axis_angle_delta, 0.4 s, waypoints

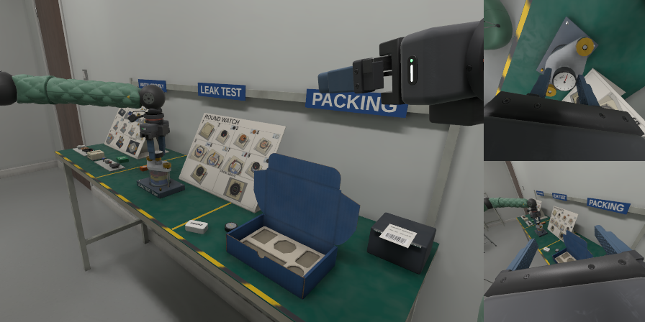R 581 -452 436, 58 81 -11, 81 -56 15, 110. L 759 348 138, 0 0 -100, 93 37 0, 49. Base. Camera 255 -556 438, 69 65 -31, 69 -73 1

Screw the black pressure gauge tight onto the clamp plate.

right position: 0.0 0.0 0.0
left position: 0.0 0.0 0.0; rotation: 0.00 0.00 -1.00 28.6; gripper: 3.2
